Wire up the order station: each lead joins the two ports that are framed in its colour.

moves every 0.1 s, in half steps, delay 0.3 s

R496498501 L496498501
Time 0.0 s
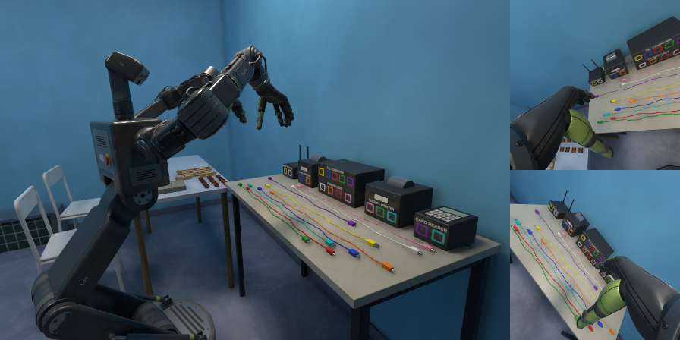C514 R512517482500600501573500568096t515488623i521606624m504606625r487607622l472604602e471504402 L474519564499600500427499431096t515512623i521394624m504394625r487393622l472396602e395489591

hold
Li501500500r500511501l500502501
Li502500500m501500500r500542494l502524507
Lm502500500r502564467l506554496
R498496499 Li502500500r503553447l507562468
Lr502525452l504540454
Ll502514464
Lr500500493
Lr500500498l501500497
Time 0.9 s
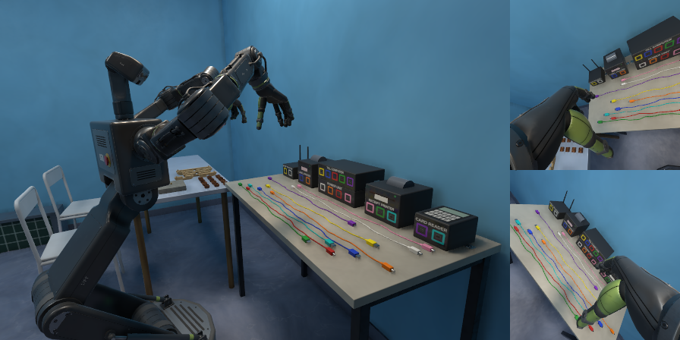C514 R513517482500600501573500568096t515488623i521606624m504606625r487607622l472604602e472504402 L474519564499600500427499431096t515512623i523394624m506394625r489456593l477448599e395489591

Ll501500498
Ri501500500r500489501l500498501 L498498499r500500499l501500498
Ri502500500m501500500r500458494l502476507
Rm502500500r502436467l506446496 Ll500500498
Rm502500500r503447447l507438468
Ri501500500r502475452l504460454
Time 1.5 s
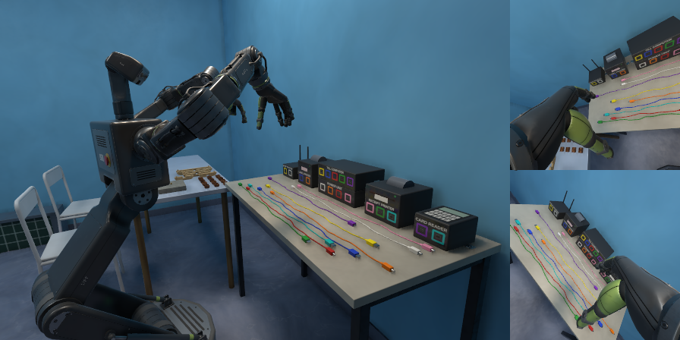C514 R513517482500600501573500568096t515488623i521606624m504606625r487605622l472604602e472504402 L474519564499600500427499431096t515512623i524395624m506394625r490460567l479462562e395489591

Ll500499499
Rl501500485
Rr500500498l501500497
R497492501r500500499l501500498 L496492501
R497478501e500484500 L496478501e501482498
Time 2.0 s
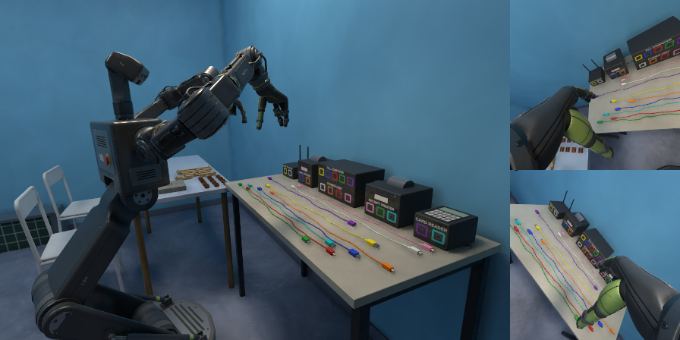C514 R513517482500600501573500568096t515488623i524605624m506606625r490540569l478539566e471504402 L475519564499600500427499431096t515512623i524395624m506394625r490460566l479462560e395489591

R496462501l500500498e500468500 L496462501e501464498
R496448501l500500498e498456499 L496450499e501454496
R496450501e498456499 L497452501e503458497
R497456501e500460500 L498456499e503460497
R498460499e503464499 L496460499e503460499
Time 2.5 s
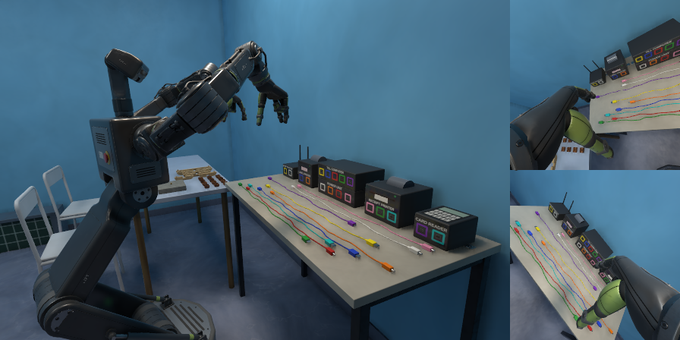C514 R513513482500600501573500568096t515488623i524605624m506606625r490540567l479539562e471499402 L474514564499600500427499431096t515512623i524395624m506394625r490460566l478461560e395485590

R498464499e505472497 L496466499e502462501
R496478501e507484498 L496478501e501474503
hold
R496498501
hold
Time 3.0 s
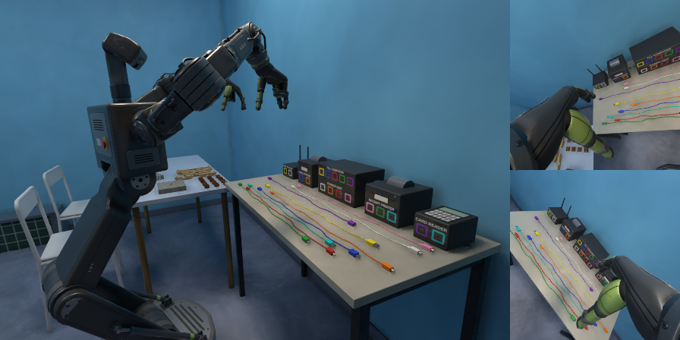C514 R513501482500600501573500568096t515488623i524605624m506606625r490540566l478539560e471488402 L475503564499600500427499431096t515512623i524395624m506394625r490460566l478461560e395473590

hold
hold
L498498499
L502500501501502498500
L508502501502504494500
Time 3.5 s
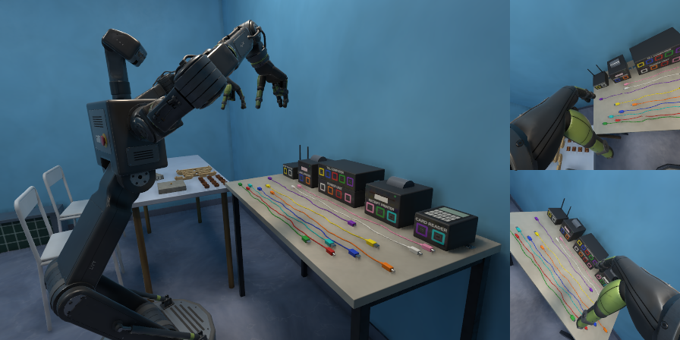C514 R512500482500600501573500568096t515488623i524605624m506606625r490540566l478539560e472487402 L474502564499600500427499431096t515512623i524395624m506394625r490460566l478461560e395472591

L515502501503506491500
L522504499504508487500
L526504498505512485500
L533506496508516482500
L538506494510518478500e503510503
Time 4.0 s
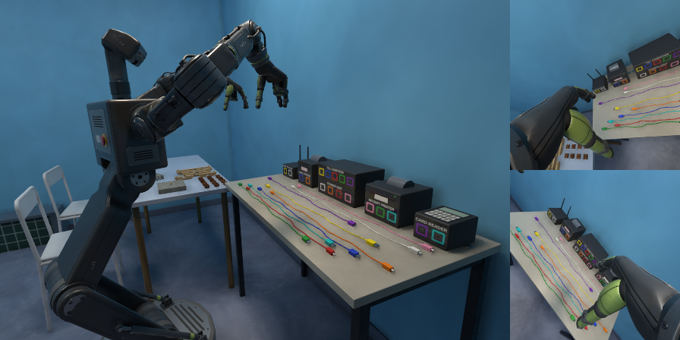C514 R513500482500600501573500568096t515488623i524605624m506606625r490540566l478539560e472487402 L478503564504600502425504434096t515512623i524395624m506394625r490460566l478461560e395473591

L540506488510522476500e503510505
L542506482511526474500e504516508
L542506474512530472500e506522508
L539506465514536471500e506524508
L536506455517542470500e503524510
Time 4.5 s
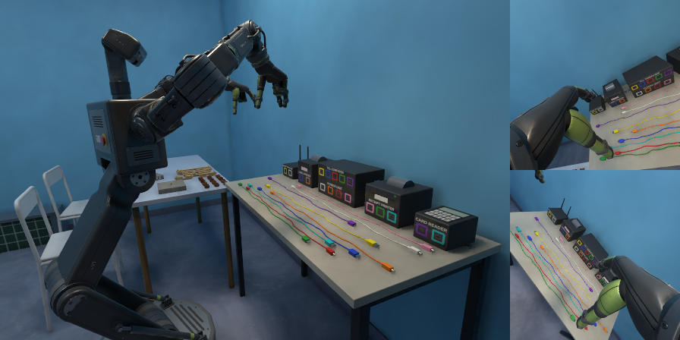C514 R513500482500600501573500568096t515488623i524605624m506606625r490540566l478539560e471487402 L490505562524597508417524449096t515512623i524395624m506394625r490460566l478461560e396476593

L529504451517544468500e502526511
L520500452520548467500e499530516
L511492461524550466500e490532524
L502490469531552464500e485532526
L490494467536552463500e482536528
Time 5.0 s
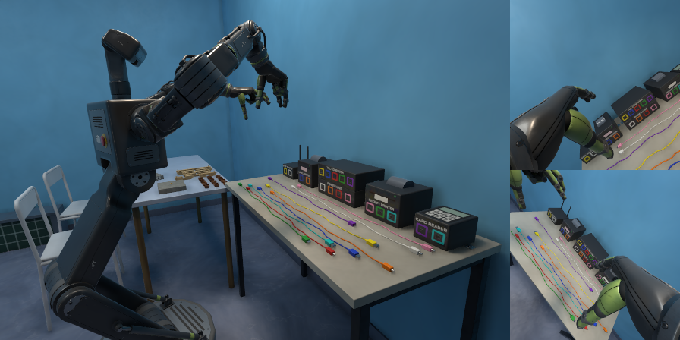C514 R513500482500600501573500568096t515488623i524605624m506606625r490540566l478539560e471487402 L502507550553585506416553487096t515512623i524395624m506394625r490460566l478461560e397482595

L476504460537554464500e480540529
L462514456541558465500e481540525
L448530453545560467500e476538526
L434546452548560470500
L422562457551562473500
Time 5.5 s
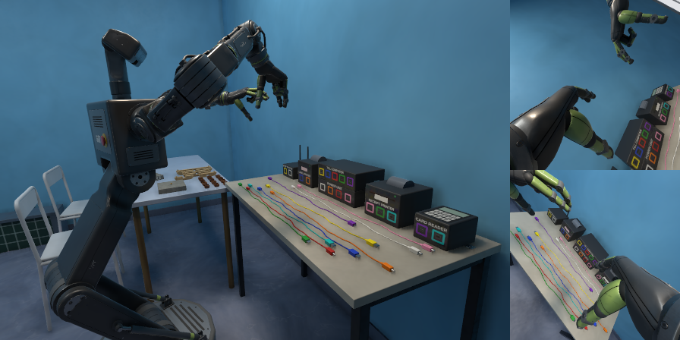C514 R512500482500600501573500568096t515488623i524605624m506606625r490540566l478539560e471487402 L501506540579562497446571545096t515512623i524395624m506394625r490460566l478461560e392491603

L411578464553564476500
L401594473553564480500e472540520
L394604483554562483500e473538516
L391614497556562483500e471534516
L392618508556564485500e477536513
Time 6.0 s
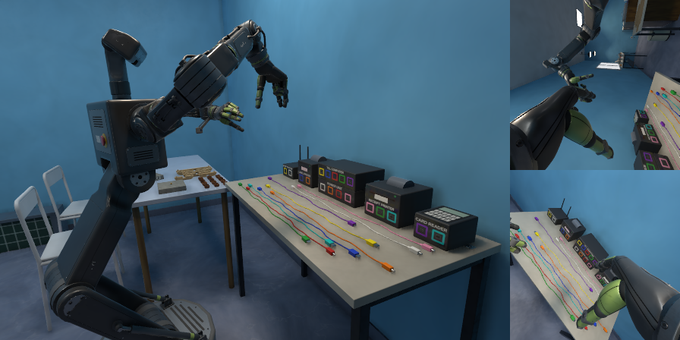C514 R512500482500600501573500568096t515488623i524605624m506606625r490540566l478539560e471487402 L481522527584546473505544590096t515512623i524395624m506394625r490460566l478461560e385502609

Re500498500 L399620519556564485500e480542508
L405620531556564485500e484544505
L409616543554562489500e487540502
L411610552553560493500e487532502
L409600562555560500500e494518500
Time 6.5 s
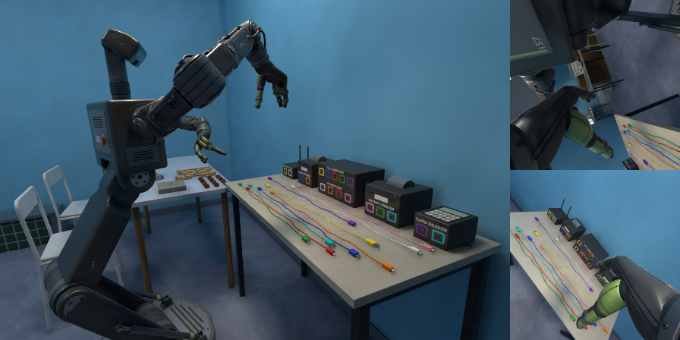C514 R512500482500600501573500568096t515488623i524605624m506606625r490540566l478539560e471487402 L452554527569554452561491578096t515512623i524395624m506394625r490460566l478461560e377513614

L404588571558560509500e503500499
L403570579559558514500e504484501
L411550588557554517500e508474501
L421534591555548519500e511476498
L433520591551544519500e509480499
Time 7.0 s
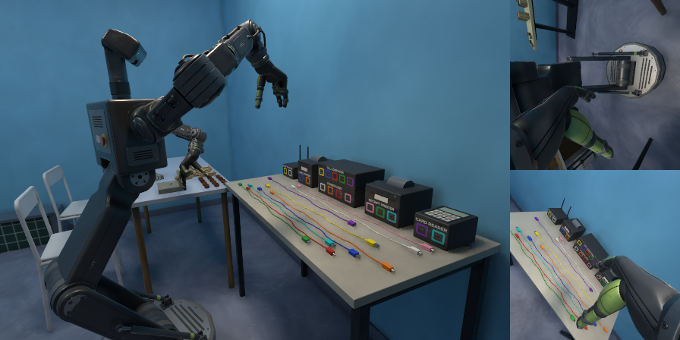C514 R512500482500600501573500568096t515488623i524605624m506606625r490540566l478539560e471487402 L425583544541578453591464519096t515512623i524395624m506394625r490460566l478461560e373520615

L443508586547538518500e506480500
L454498579543534517500e506482500
L464490570537528515500e507484498
L469486559532524513500e508486496
L477484549528520512500e507486498
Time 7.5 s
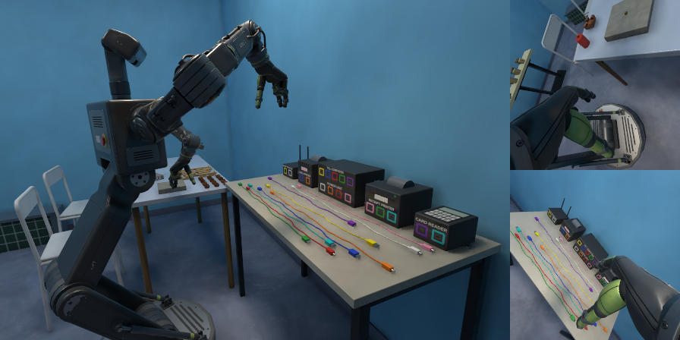C514 R513500482500600501573500568096t515488623i524605624m506606625r490540566l478539560e471487402 L405592570512598484592483465096t515512623i524395624m506394625r490460566l478461560e373515615

L483486539522516510500e507490498
L486488529516512508500e505494497
L489490520513506504500
L494494511508504503500
hold
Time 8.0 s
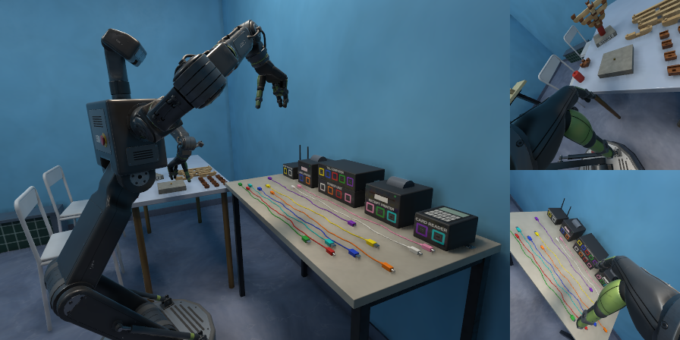C514 R513500482499600501573500568096t515488623i524605624m506606625r490540566l478539560e471487402 L398589585501600508583504445096t515512623i524395624m506394625r490460566l478461560e374511615

L497498501
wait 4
L496498499
hold
L496498501
hold
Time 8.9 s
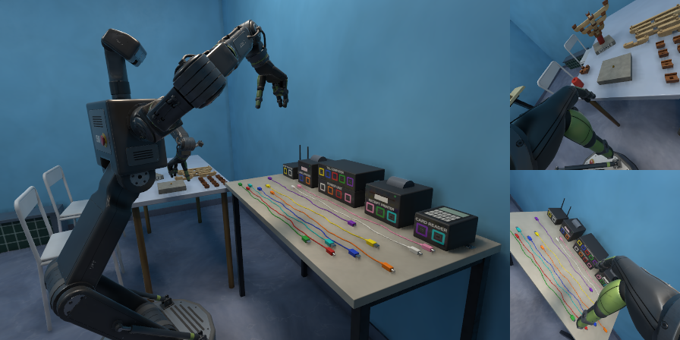C514 R513500482500600501573500568096t515488623i524605624m506606625r490540566l478539560e471487402 L398588587499599513582508443096t515512623i524395624m506394625r490460566l478461560e374510615

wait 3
R499498502501498498500
R503496505501498496500
R503496510503496492500
R506496515503494491500e498498499
R509496518504492487500e496496499
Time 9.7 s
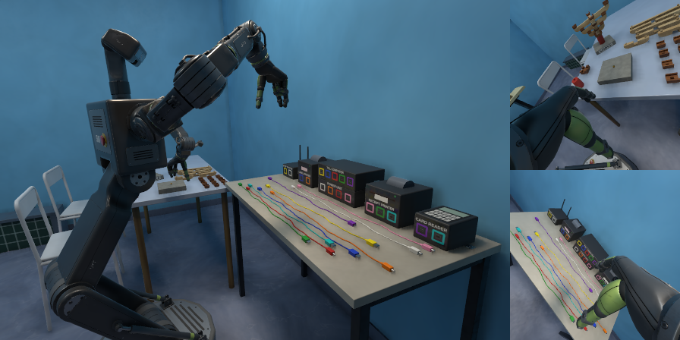C514 R513500483500600501573499569096t515488623i524605624m506606625r490540566l478539560e472487402 L397588587499599513582508443096t515512623i524395624m506394625r490460566l478461560e374510615

R513494519505490485500e498498499
R513492523506490483500e500498500
R514494528507488479500e498498499
R515492530506484475500e498498499
R514488532507482473500e498498499
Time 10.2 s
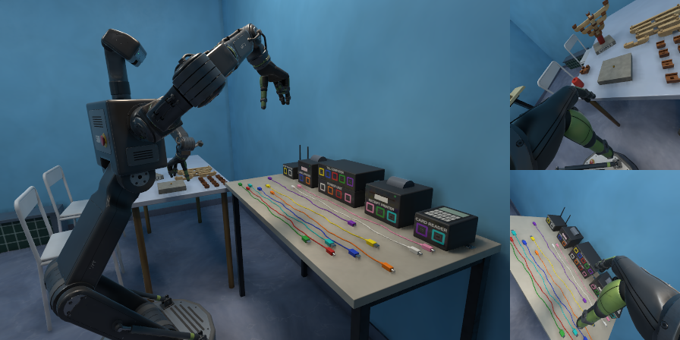C514 R517500487511599505567489574096t515488623i524605624m506606625r490540566l478539560e471487402 L397588587499599513582508443096t515512623i524395624m506394625r490460566l478461560e374510615

R514488534508482471500e498498499
R512486538508480469500e498496499
R509484541507476467500e497494501
R507482542508476463500e497496501
R505480542509474461500e498498499
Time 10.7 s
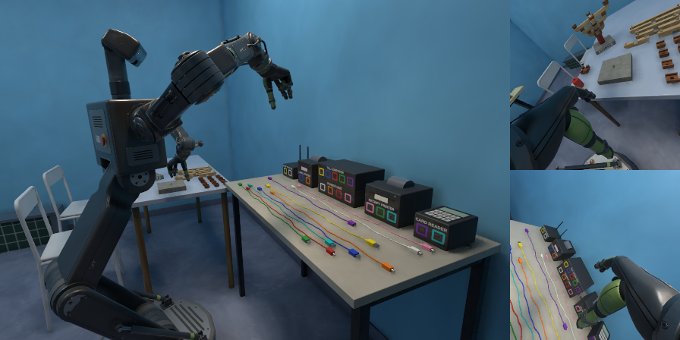C514 R522497497534593515549469581096t515488623i524605624m506606625r490540566l478539560e471485402 L397588587499599513582508443096t515512623i524395624m506394625r490460566l478461560e374510615

R503478541510472457500e499500497
R504482537512474453500e503508499
R503484535511474449500e505516497
R497486533510470446500e507520498
R487488533510468444500e508522496
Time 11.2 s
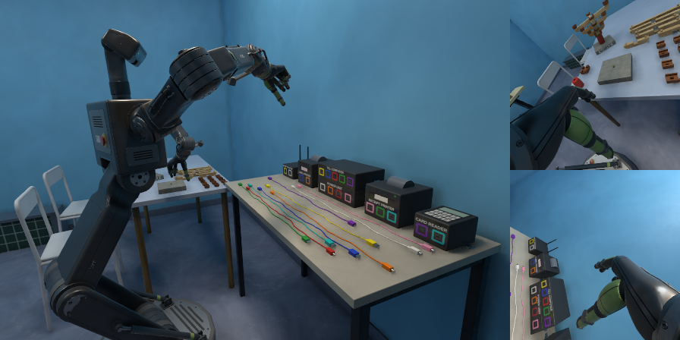C514 R526492509559573533513451586096t515488623i524605624m506606625r490540566l478539560e470483402 L397587587499599513582508443096t515512623i524395624m506394625r490460566l478461560e374510615

R472494533511464442500
R464506530510464444500
R466520525510468453500e519550500
R467534523507470460500e523554508
R461544527506468464500e526560511
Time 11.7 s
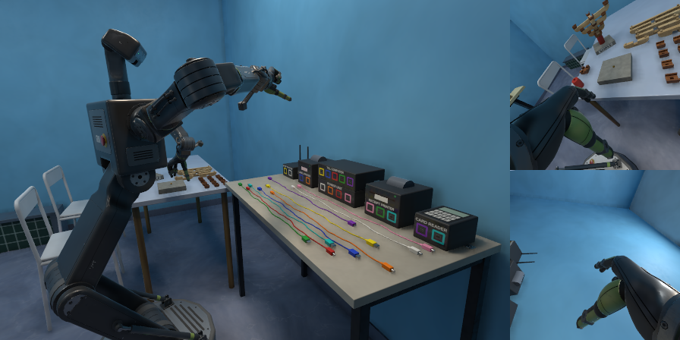C514 R524489518574533559461450577096t515488623i524605624m506606625r490540566l478539560e472488402 L397587587499599513582508443096t515512623i524395624m506394625r490460566l478461560e374510615

R451552534503466465500e530564517
R437562538499464466500e528558522
R425568540497460465500e527556526
R415576539495458465500e530554531
R407582536491454463500e528550535
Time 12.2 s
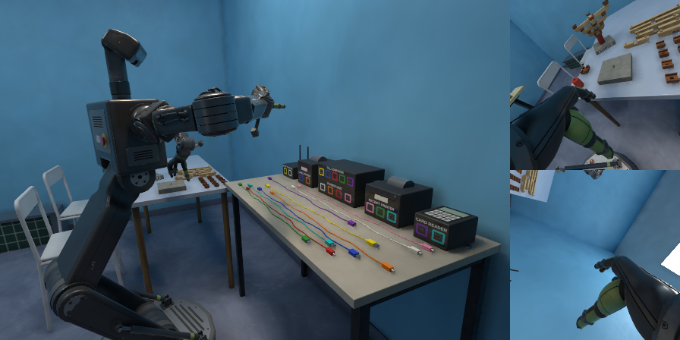C514 R513500527558504581424468556096t515488623i524605624m506606625r490540566l478539560e478505404 L397587587499599513582508443096t515512623i524395624m506394625r490460566l478461560e374510615

R400588534489452463500e530546544
R396594528488450462500e528544543
R396598520488448460500e528538549
R393602510486446461500e526534553
R381602502481438464500e529530563
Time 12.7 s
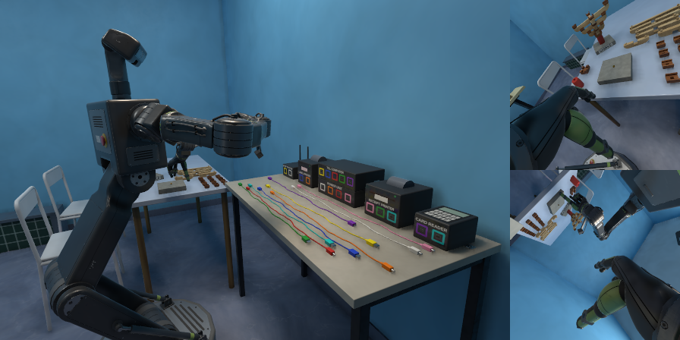C514 R488523538519496598402501519096t515488623i524605624m506606625r490540566l478539560e486519413 L397588587499599513582508443096t515512623i524395624m506394625r490460566l478461560e374510615

R365602486476428464500e533524577
R367600468472424465500e532518587
R387598453467426461500e531508591
R416594442467430455500e526500591
R448588436469434449500e521494587
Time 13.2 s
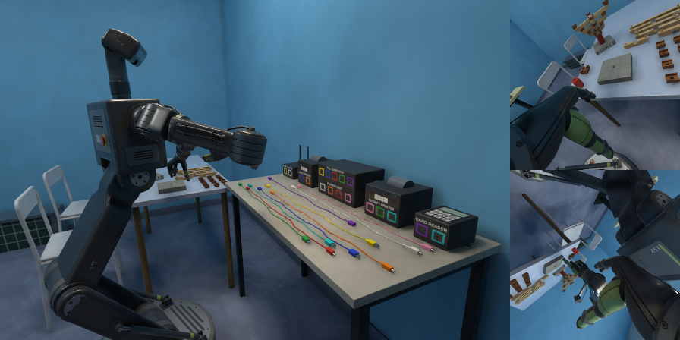C514 R453552537461515591415532459096t515488623i524605624m506606625r490540566l478539560e494528429 L397588587499599513582508443096t515512623i524395624m506394625r490460566l478461560e374510615

R479582436469438447500e517486588
R508572439472444444500e512478584
R528560448475450443500e509472579
R544546456478456442500e504470575
R556532466481460443500e500470568
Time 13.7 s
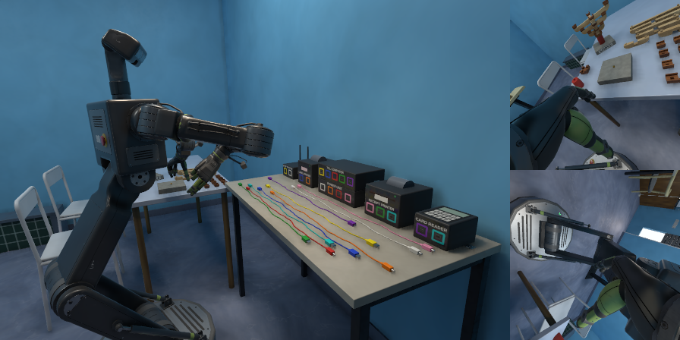C514 R437579519434562543475536410096t515488623i524605624m506606625r490540566l478539560e500528453 L397587587499599513582508443096t515512623i524395624m506394625r490460566l478461560e374510615

R561520474485464444500e498466563
R563510483488470447500e497468554
R563500490491474453500e492472550
R556494496491476457500e493472544
R551490498494480460500
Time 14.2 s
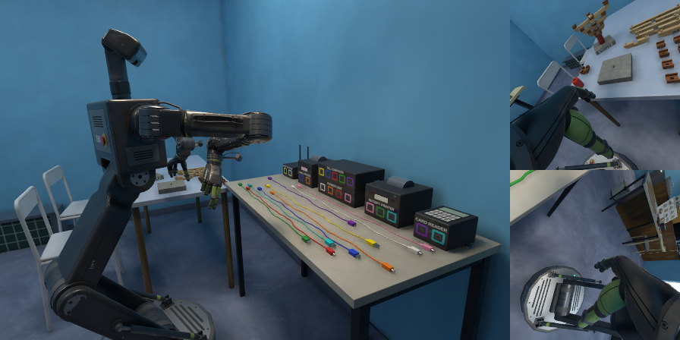C514 R452591508467594508527518405096t515488623i524605624m506606625r490540566l478539560e501519471 L397588587499599513582508443096t515512623i524395624m506394625r490460566l478461560e374510615

R544486502497484465500
R535486503496488473500
R527488503498490480500
R518490502499492485500
R509494499499496491500e496492511
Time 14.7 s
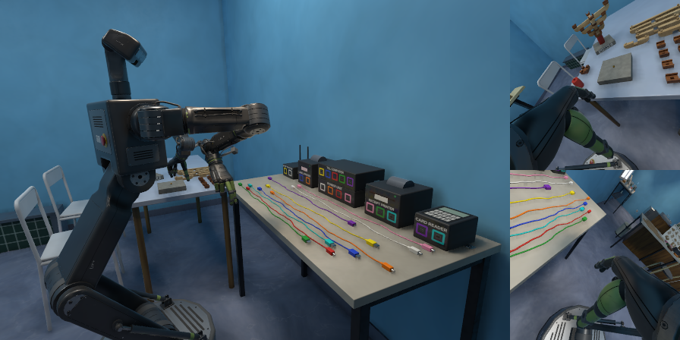C514 R469589507503600499548498412096t515488623i524605624m506606625r490540566l478539560e499512482 L397588587499599513582508443096t515512623i524395624m506394625r490460566l478461560e374510615

Re498492506
R498498499
R498498499
L499498497
hold
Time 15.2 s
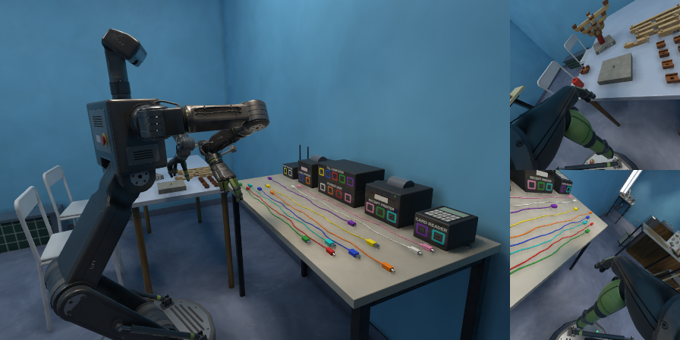C514 R473588507513599498552492415096t515488623i524605624m506606625r490540566l478539560e498510485 L397588587499599513582508443096t515512623i524395624m506394625r490460566l478461560e374510615

hold
hold
R497496497
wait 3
R500498500503500499500t500511501i500485501m500488500 L499498497501498498500t500489501i500515501m500512500
R502498501e498488506 Le503488497
Rt500513501i500487500m500488500e498486506 Lt500487501i500513500m500512500
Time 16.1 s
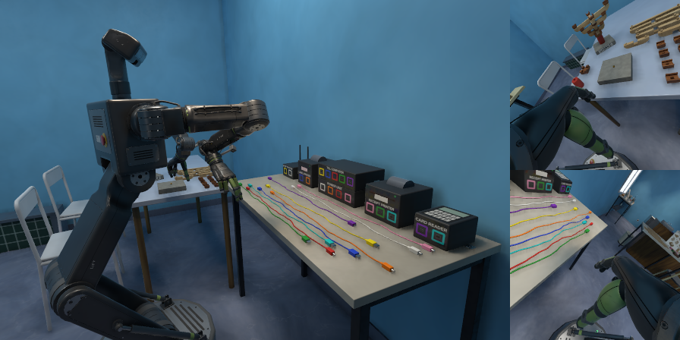C514 R472587507512599498552492415096t515488623i524605624m506606625r490540566l478539560e498510485 L397588587499599513582508443096t515512623i524395624m506394625r490460566l478461560e374510615

Rt500512500i500490500m500488500 Lt500488500i500510500m500512500
R498498499t500513500i500488500m500488500 Lt500487500i500512500m500512500
R498498499501500498500t500512500i500488500m500488500 Lt500488500i500512500m500512500
Rt500511500i500489500m500488500 Lt500489500i500511500m500512500
Rt500511500i500488500m500488500 Lt500489500i500512500m500512500
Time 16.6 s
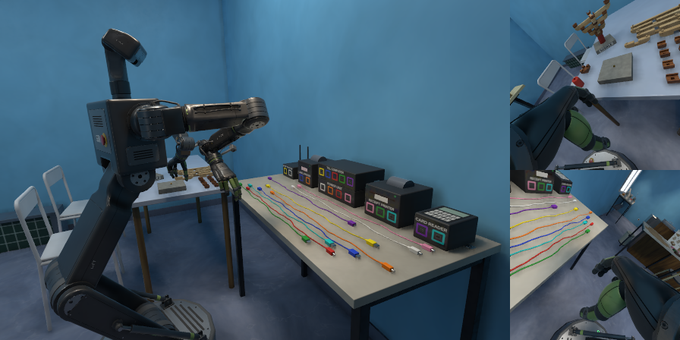C514 R473587507513599499552493415069t515504624i524587625m506589625r490540566l478539560e498508486 L397588587500599513582507444069t515496624i524413625m506411625r490460566l478461560e375509614

Rt500510500i500489500m500488500 Lt500490500i500511500m500512500
Rt500509500i500494500m500490500 Lt500491500i500506500m500510500
Rt500508500i500496500m500495500 Lt500492500i500504500m500505500
Rt500503500m500496500 Lt500497500m500503500
Rt500504500 Lt500496500
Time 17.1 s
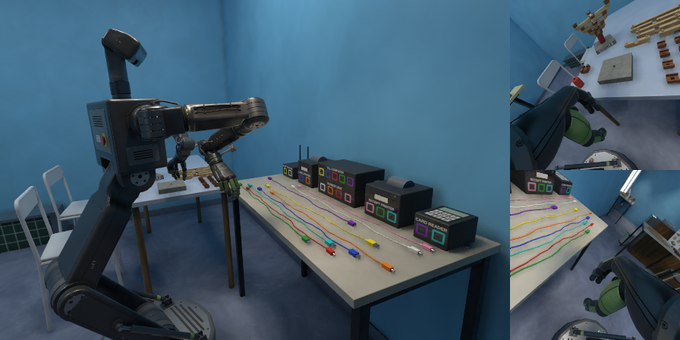C514 R473587508514599499552492415034t515521624i524568626m506571626r490540566l478539560e498508486 L397588587500599513582507444034t515479624i524432626m506429625r490460566l478461560e375509614

Rt500506499i500496499m500496499r500500499l501500499 Lt500494499i499504499m500504499r500500499l500500499
Rt500502500i500500499m501500500 Lt500499500i500501500m500501500r500499500l501500500
Ri500501500m500501500 Lt500499500i500499500
Lt500502500 B502499499
Li500499500 B508496495
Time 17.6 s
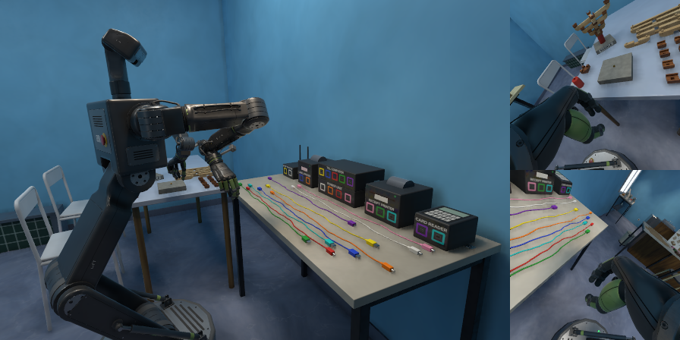C514 R473587508514599499552492415020t515529624i524564625m506565625r490540566l479539560e498508486 L397588587500599513582507444021t515471624i523436625m506435625r490460566l478461559e375509614

L501498498 B517491489
B526486482
B534482477
B541479473
B546475469
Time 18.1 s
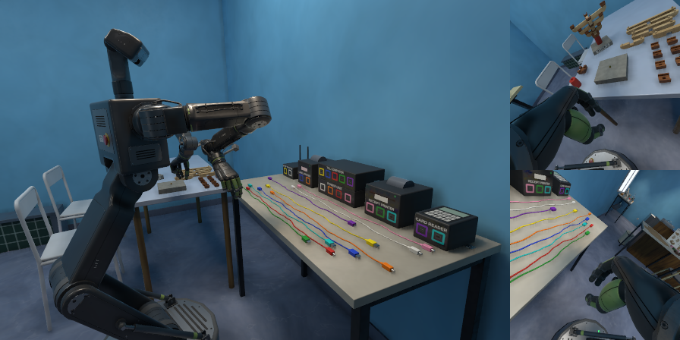C514 R477587507514599499550492414023t515528624i524566625m506566625r490540566l479539559e502508485 L404587588501599513581507442023t515472624i524434625m506435625r490459566l479461560e381509616

B550473466
B553471464
B554470463
B555470463
B554471464
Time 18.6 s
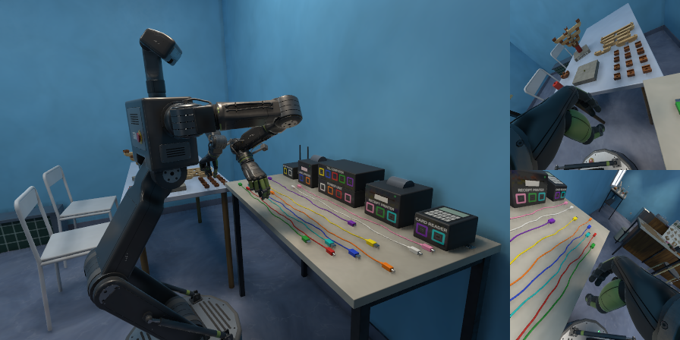C514 R506587502514599497539492408023t515528624i524566625m506566625r490540566l479539559e525508478 L442588591502599513574507433023t515472624i524434625m506435625r490459566l479461560e419509621

B551472465
B547474468
B542477472
B535481476
B528485481
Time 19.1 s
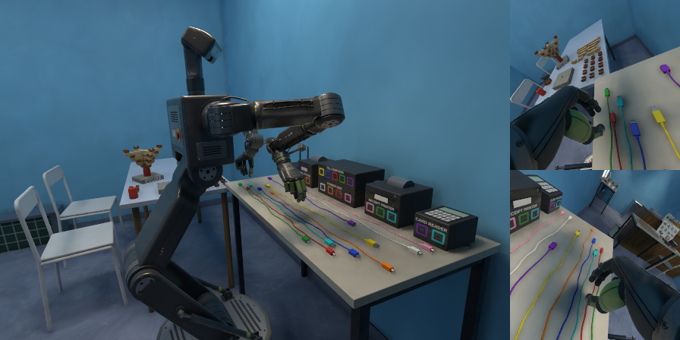C514 R539587491513599496526492404023t515528624i524566625m506566625r490540566l479539559e555508465 L488588589503599512564508423023t515472624i524434625m506435625r490459566l479461560e470509621

B520490486
B512494492
hold
hold
hold
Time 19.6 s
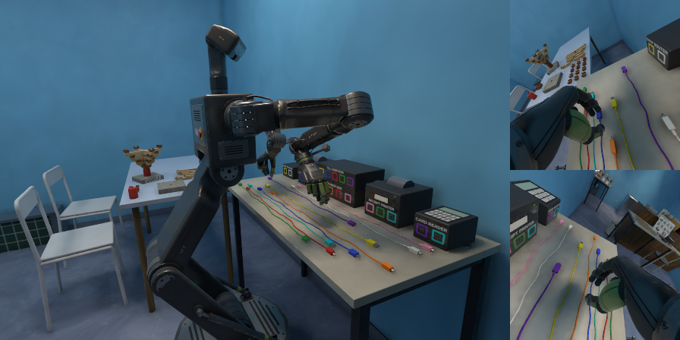C514 R557588483512599495519493402023t515528624i524566625m506566625r490540566l479539559e572508455 L513587584504599512558508419023t515472624i524434625m506435625r490459566l479461560e500509618

hold
hold
hold
hold
hold
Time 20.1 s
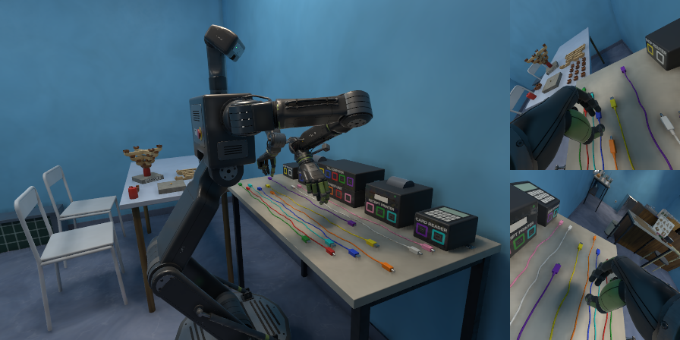C514 R556587483513599495519492402023t515528624i524566625m506566625r490540566l479539559e573508454 L513587584504599512558507419023t515472624i524434625m506435625r490459566l479461560e502509618

hold
L503498499500492500500t500501500i500499500m500498500e506490494
L508500501501484498500e509480492
L517502499499474496500e506488494
L523504499499466496500e506498494
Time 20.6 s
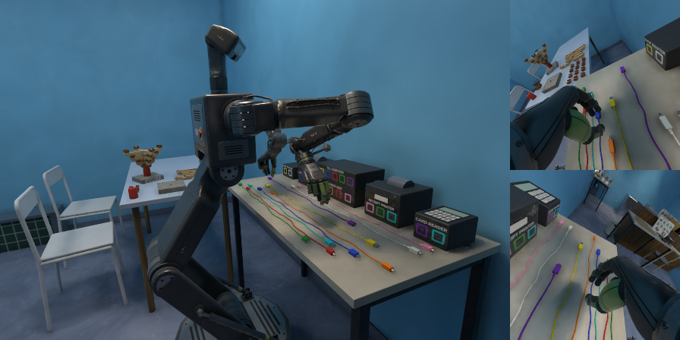C514 R556587483513599495519492402023t515528624i524566625m506566625r490540566l479539559e573508454 L513588584504599512558508419023t515472624i524434625m506434625r490459566l479461560e502509618

L525504500499464497500e506506494
L527504501499464497500e503512499
L530506500499464496500
L532506500501464496500
L534504501501464496500r500501500
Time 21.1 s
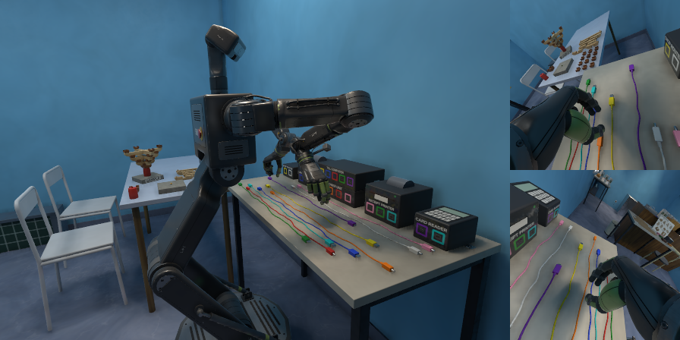C514 R557587483513599495519492402023t515528624i524566625m506566625r490540566l479539559e573508454 L519589584503599513579506439025t515473624i524433625m506433625r490459566l479461560e504507616

L535504501499464496500
L535504501499464496500
L534504501499466496500
L534502501499466496500
L534502501499464496500
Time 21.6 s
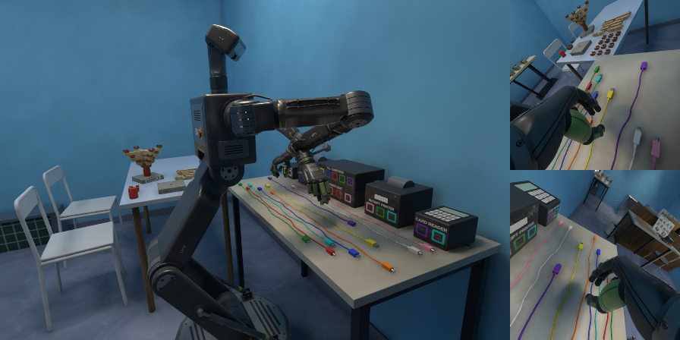C514 R557587483513599495519492402023t515528624i524566625m506566625r490540566l479539559e573508454 L529591585501599514595503470025t515473624i524433625m506433625r490460566l479461560e506510614

L534502501499464496500
L532502500502464494500
L529504501502464494500
L527504501499466496500
L523506501499468496500
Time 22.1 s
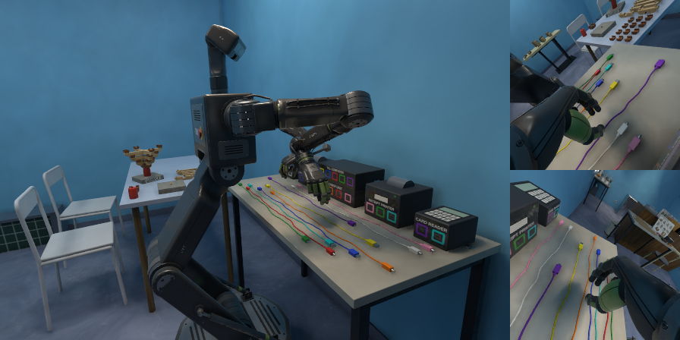C514 R557587483513599495519492402023t515528624i524566625m506566625r490540566l479539559e573508454 L539592585500599514600500504025t515473624i524433625m506433625r490460566l479461560e508514612

L518508502499472496500
L513506500499480497500
L508504501501486498500
hold
hold
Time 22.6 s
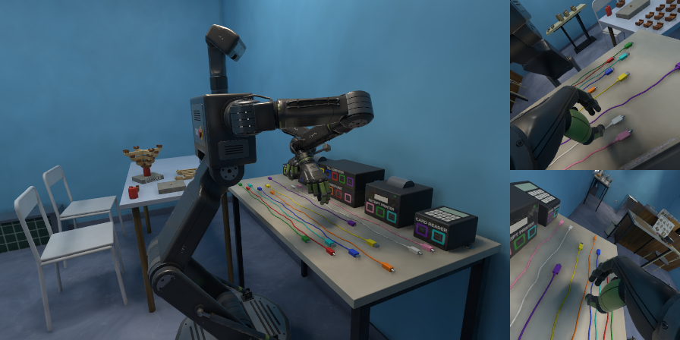C514 R557587483513599495519492402023t515528624i524566625m506566625r490540566l479539559e573508454 L546594586499599514594497533025t515473624i524433625m506433625r490460566l479461560e509517611

L498498499500500500500
L498498499
L496500499
L494506506500502500500t500496499i500502499m500503499r500500499l500500499
L490514518500506500500t500498500i500502500m500502500r500499500l500500499
L486524529500510500500t500496499m500502499r500500499
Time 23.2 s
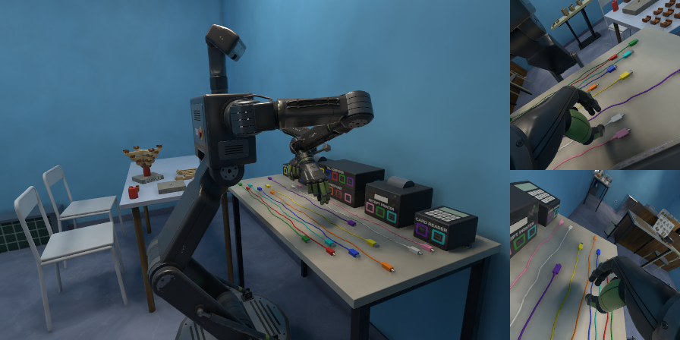C514 R557587483513599495519492402023t515528624i524566625m506566625r490540566l479539559e573508454 L547595586498599514593496538025t515473624i524433625m506433625r490460566l479461560e509518610

L484530535500512500500t501492498i499504499m500504498r500500497l500500498
L486532529500508500500t500502501i500499500m501500500r500500501l500500501
L492530518501506498500t500498500i500502500m500501500r500499500l500500501
L496524507t500495499i500503500m500503500r500499498l500499499
L497516501t500502501i500499501m500499501r500500501l500500501
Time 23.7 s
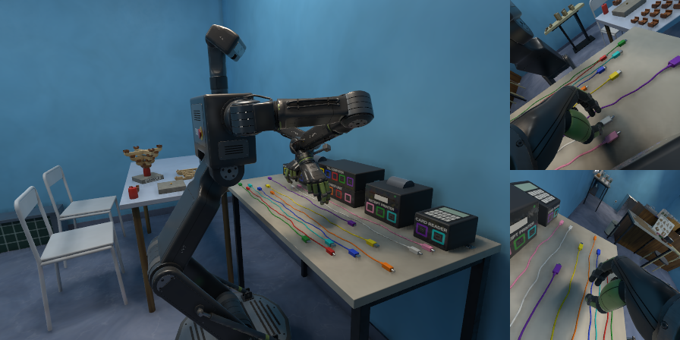C514 R557587483513599495519492402023t515528624i524566625m506566625r490540566l479539559e573508454 L544601592499599514595496531015t515467623i523437625m506436624r490460564l479461558e507520612

L498510499i500498500l500500501
L498508499r500500502l500500501
hold
Lt500501500l501500500
Lt500494500i500504500m500505500
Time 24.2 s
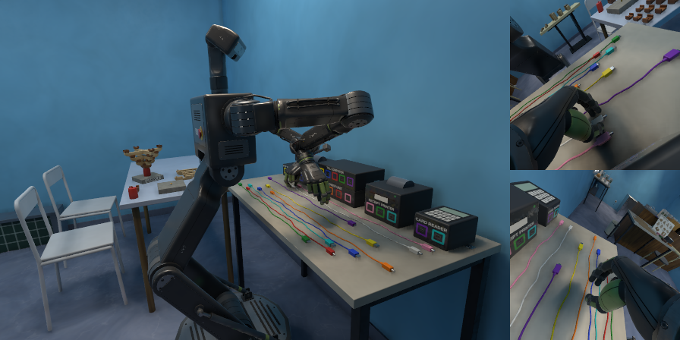C514 R557587483513599495519492402023t515528624i524566625m506566625r490540566l479539559e573508454 L543607594500599514596496529019t515470624i523436625m506436625r490460566l478461560e507523611

hold
Lt500494500i500504500m500505500
Lt500494500i500504500m500506500
Lt500499500i500504500
Lt500497499i500501500m500501499
